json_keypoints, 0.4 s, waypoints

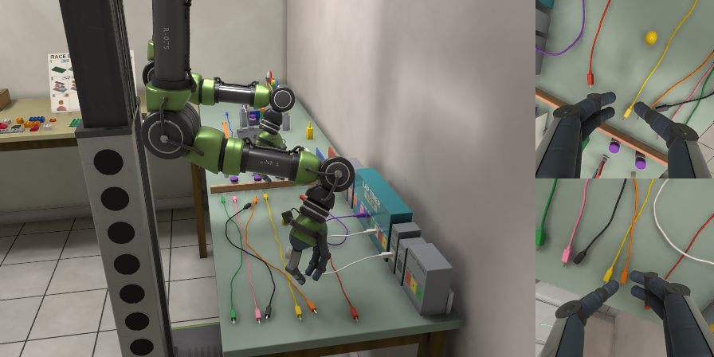R 293 -313 861, 0 2 -100, 86 51 1, 15, tips 0 -16 145, 12 16 147, -12 15 147. L 301 145 882, 16 -2 -99, -93 -35 -14, 25, tips 0 21 145, 12 -20 147, -12 -21 147. Base. Camera 82 -1124 1508, 14 89 -44, 99 -16 -2
{"right": {"points": [292.6, -315.1, 981.2, 277.9, -321.6, 861.0, 307.8, -303.8, 861.4], "thumb": [0.0, -16.5, 145.1], "index": [11.5, 15.5, 147.0], "middle": [-11.5, 15.2, 146.6]}, "left": {"points": [282.0, 147.0, 1000.1, 280.2, 137.2, 878.5, 321.6, 152.9, 884.8], "thumb": [0.0, 21.3, 145.2], "index": [11.5, -20.5, 146.5], "middle": [-11.5, -20.5, 146.6]}, "base": [0.0, 0.0, 0.000]}

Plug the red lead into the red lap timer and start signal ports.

{"right": {"points": [308.2, -326.9, 990.9, 299.9, -336.3, 869.5, 341.3, -320.3, 873.6], "thumb": [0.0, -21.5, 146.1], "index": [11.5, 20.5, 147.0], "middle": [-11.5, 20.2, 146.6]}, "left": {"points": [317.2, 152.9, 992.4, 317.0, 143.0, 870.7, 358.2, 158.7, 877.5], "thumb": [0.0, 21.4, 145.2], "index": [11.5, -20.6, 146.5], "middle": [-11.5, -20.0, 146.5]}}
